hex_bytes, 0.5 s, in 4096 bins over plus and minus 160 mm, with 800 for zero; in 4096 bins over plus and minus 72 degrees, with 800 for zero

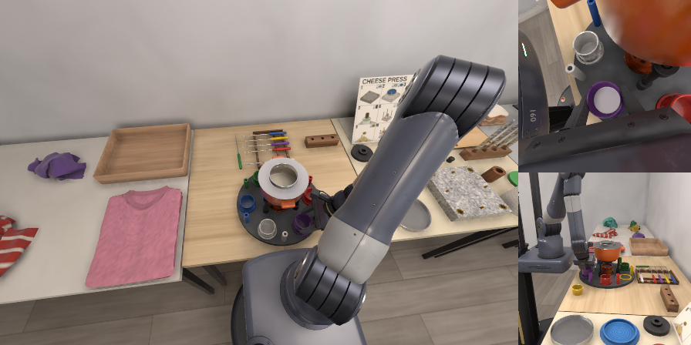R 155 702 286, -58 82 0, 0 0 100, 57. Base. Head -7 54. Camera 765, 0 81 58, 100 0 0

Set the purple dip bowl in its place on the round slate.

7E580082A7F6801811974800800800800800
